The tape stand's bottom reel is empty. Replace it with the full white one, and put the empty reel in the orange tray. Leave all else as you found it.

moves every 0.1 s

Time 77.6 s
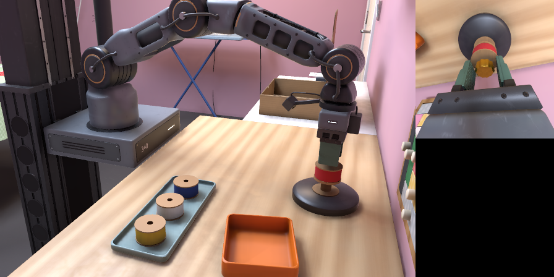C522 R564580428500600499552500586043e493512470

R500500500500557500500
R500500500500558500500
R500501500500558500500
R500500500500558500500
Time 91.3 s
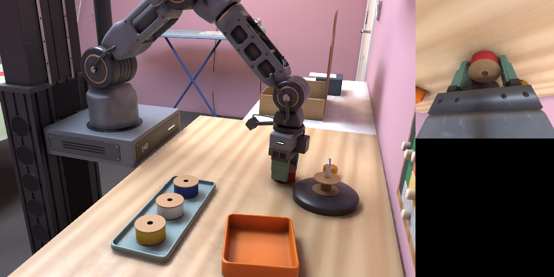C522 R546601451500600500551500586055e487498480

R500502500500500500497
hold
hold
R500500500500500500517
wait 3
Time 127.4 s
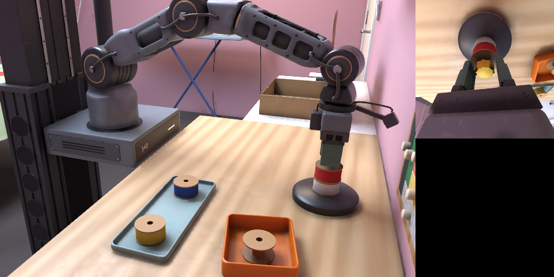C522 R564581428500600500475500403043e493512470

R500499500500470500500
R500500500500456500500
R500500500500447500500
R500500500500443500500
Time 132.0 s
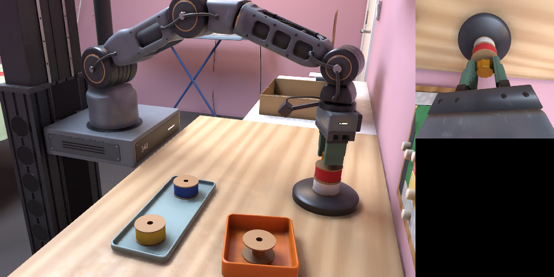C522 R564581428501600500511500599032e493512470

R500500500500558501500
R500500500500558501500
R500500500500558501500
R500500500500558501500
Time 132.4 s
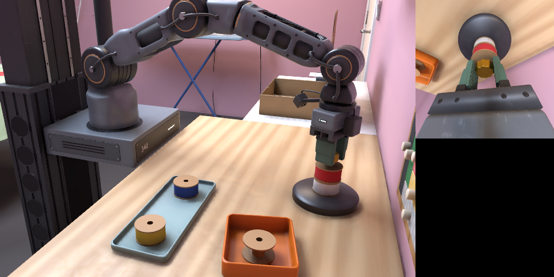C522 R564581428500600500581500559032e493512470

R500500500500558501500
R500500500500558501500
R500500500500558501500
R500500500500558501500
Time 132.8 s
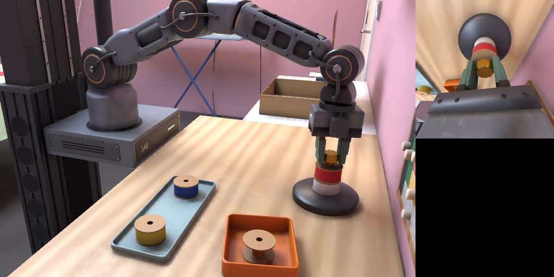C522 R564581428501600500598499480032e493512470

R500500500500558501500
R500500500500558501500
R500500500500558501500
R500500500500558501500
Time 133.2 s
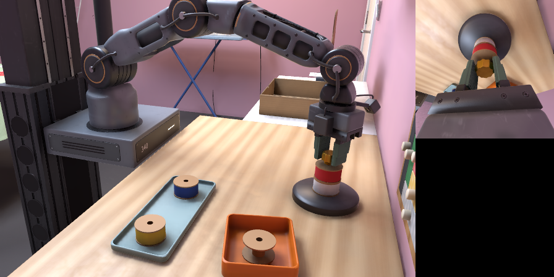C522 R564581428501600500552499414032e493512470

R500500500500558501500
R500500500500556501500
R500500500501546501500
R500500500501534501500
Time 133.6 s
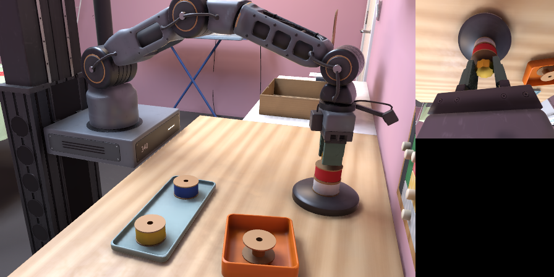C522 R564581428500600500483500401032e493512470

R500500500500519501500
hold
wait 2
R500500500501500500511
hold
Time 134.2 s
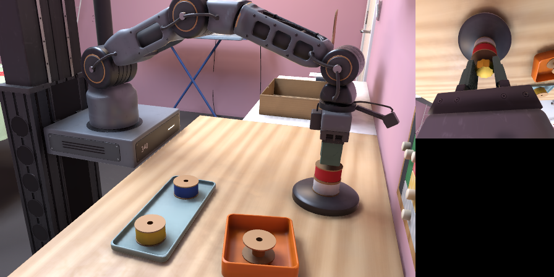C522 R564581428500600500472500404032e493512470

hold
hold
hold
hold
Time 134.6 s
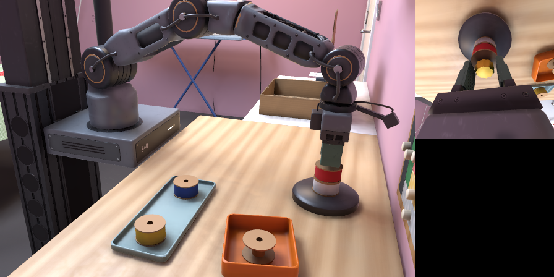C522 R564581428500600500472500404043e493512470

R500500500500492500500
R500500500500477500500
R500500500500462500500
R500500501500451500500
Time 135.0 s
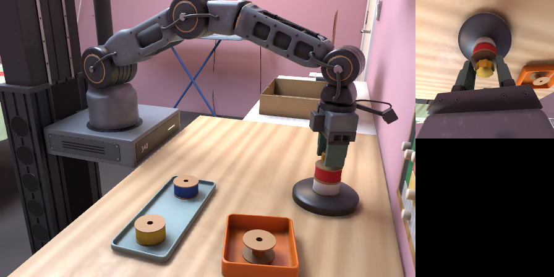C522 R564581428500600500510500400043e493512470

R500500501500445500500
R500500500500443500500
R500500499500442500500
R500500500501442499500
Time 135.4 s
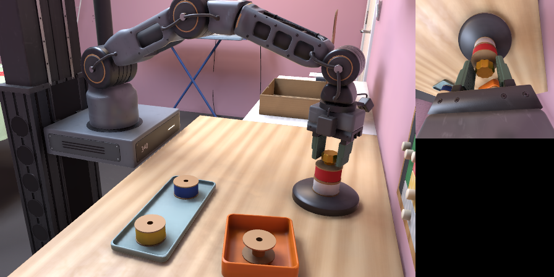C522 R564581428500600500579500439043e493512470

R500500500501442499500
R499500500500442500500
R500500500500442500500
R500499500500442500500
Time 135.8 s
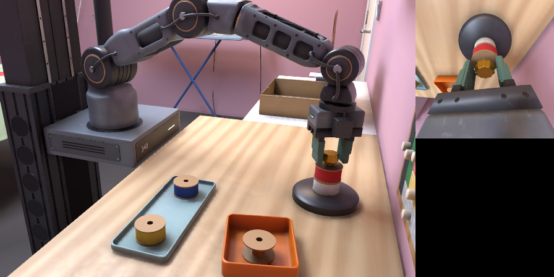C522 R564581428500600500598500517043e493512470

R500500500500443500500
R500500500500442500500
R500500500501442500500
R500500500501442500500
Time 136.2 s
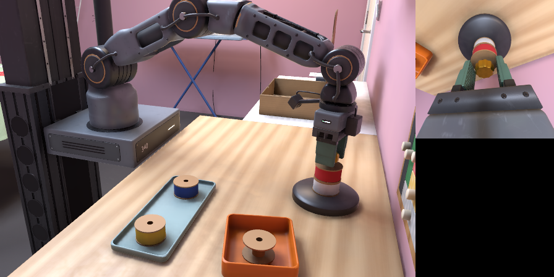C522 R564581428500600500554500584043e493512470

R500500500500442500500
R500500500500442499500
R500500500500442499500
R500500500500442500500
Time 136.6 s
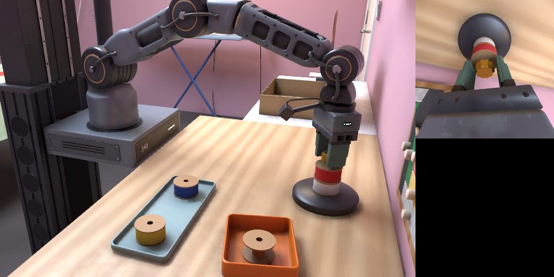C522 R564581428501600500474500597043e493512470

R500500500500443500500
R500500500500442500500
R500500500500442500500
R500499500500442500500
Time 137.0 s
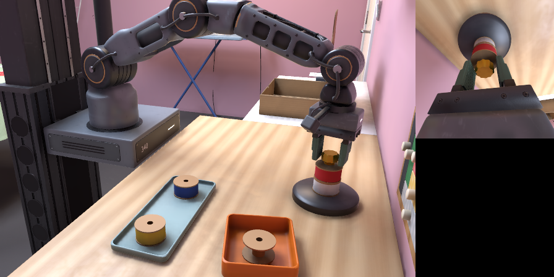C522 R564581428500600500412500547043e493512470

R500500500500448500500
R500500500500459500500
R500500500500474500500
R500500500500488500500
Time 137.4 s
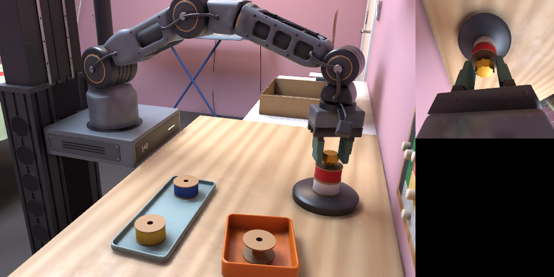C522 R564581428500600500400500497043e493512470

hold
hold
hold
R500500500500501500483
hold
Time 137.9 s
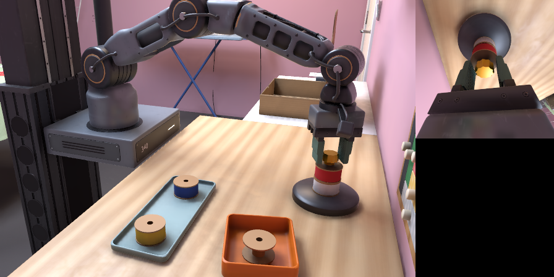C522 R564581428500600500400500497043e493512470

hold
hold
hold
hold
R500500500500508500500
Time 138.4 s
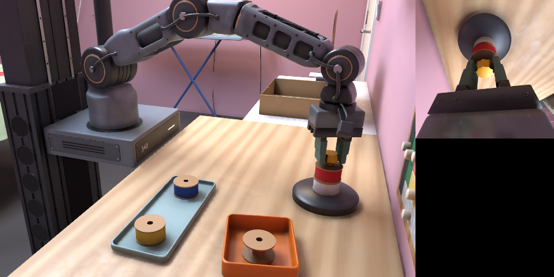C522 R564581428500600500400500497032e493512470

R500500500500522500490
R500500500500537500500
R500500500500549500500
R500500500500555500500
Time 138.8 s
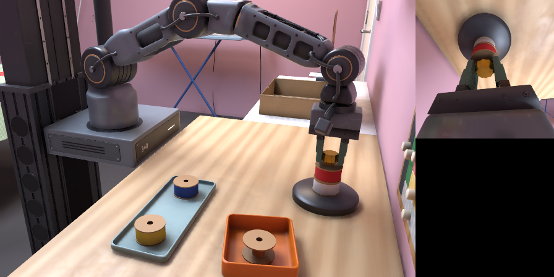C522 R564581428500600500410500543032e493512470

R500500500500557500500
R500500500500558500500
R500500500500558500500
R499500500500558500500
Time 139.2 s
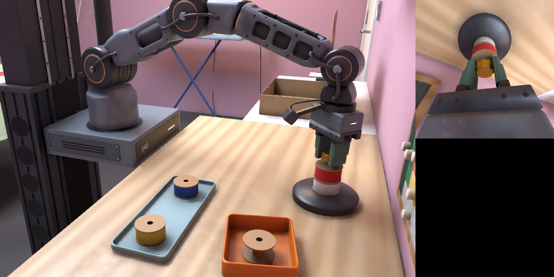C522 R564581428500600500470500595032e493512470

R499500500500558501500
R499500500500558501500
R499500500500558501500
R499500500500558501500
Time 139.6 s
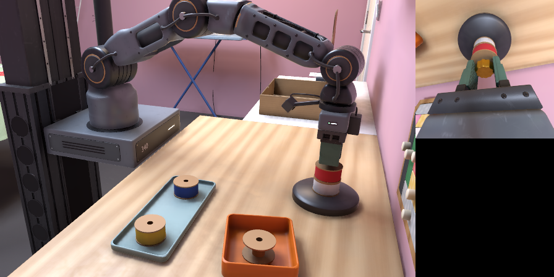C522 R564581428501600500550500586032e493512470

R499500500500558501500
R499500500500558501500
R500500501500558501500
R500500501500558501500
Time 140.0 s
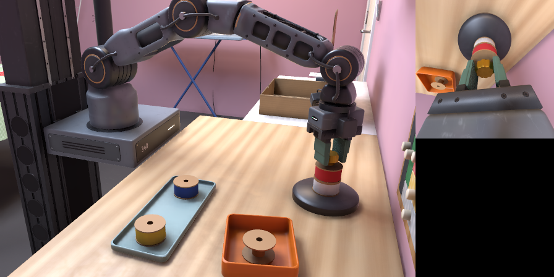C522 R564581428501600500598499521032e493512470

R500500501500558501500
R500500501500558501500
R500500501500558501500
R500500501500558501500
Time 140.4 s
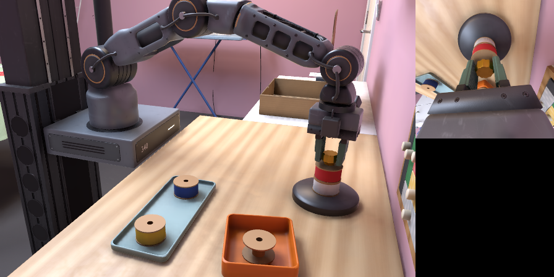C522 R564581428501600499582499443032e493512470

R500500501500558501500
R500500501501558501500
R500500501501557501500
R500500501501551501500
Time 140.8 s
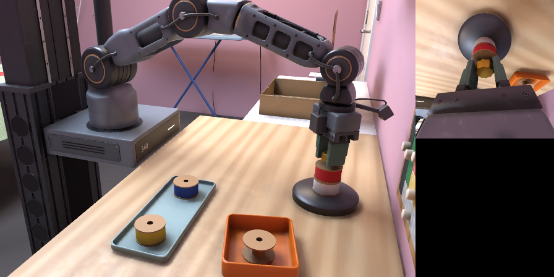C522 R564581428500600499513499401032e493512470

R500500501501541501500
R500500501501526500500
R500500501501512500500
R500500500
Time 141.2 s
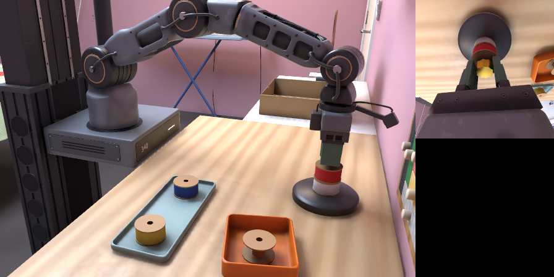C522 R564581428500600500473500404032e493512470

hold
hold
R500500500501500500511
hold
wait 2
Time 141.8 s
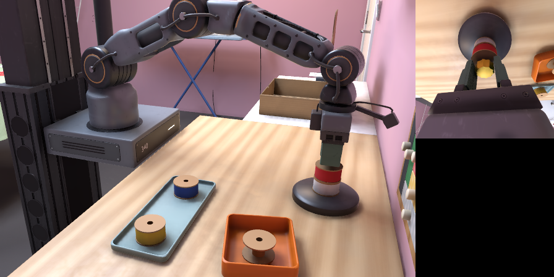C522 R564581428500600500472500404040e493512470

hold
R500500500500500500500
R500500500500492500500
R500500500500478500500
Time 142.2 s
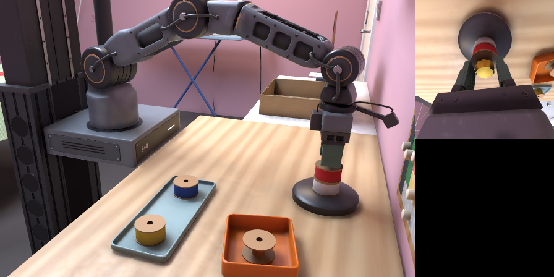C522 R564581428500600500480500402043e493512470

R500500500500462500500
R500500500500451500500
R500500500500445500500
R500500500500442500500
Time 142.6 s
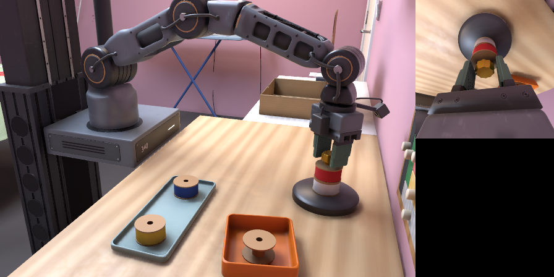C522 R564581428500600500548500412043e493512470

R500500500501442500500
R500499500501442500500
R500500500500442499500
R500500500500442499500
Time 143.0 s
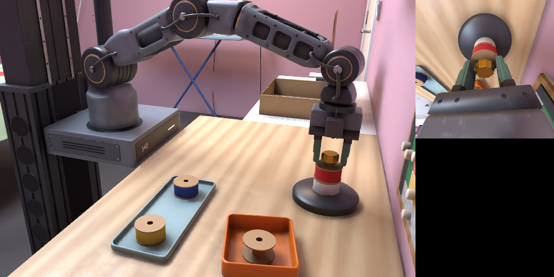C522 R564581428500600500597500476043e493512470

R500500500500442500500
R500500500500443500500
R500500500500443500500
R500499500500442500500
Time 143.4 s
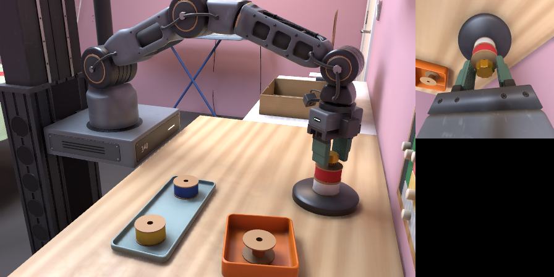C522 R564581428500600499584500555043e493512470

R500500500501442500500
R500500500501442500500
R500500500500442500500
R500500500500442500500
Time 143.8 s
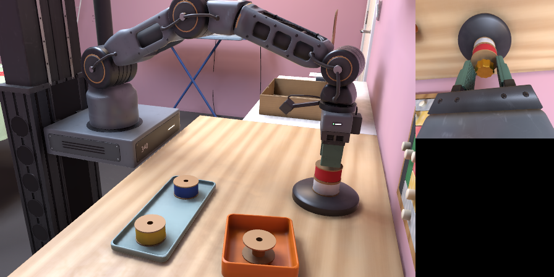C522 R564581428500600500515500599043e493512470

R500500500500442500500
R500500500500442500500
R500500500500443499500
R500500500500442499500
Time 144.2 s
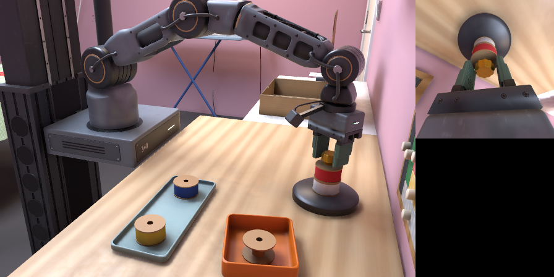C522 R564581428500600500438500578043e493512470

R499500500500442500500
R500500500500442500500
R500500500501449500500
R500500500500459500500
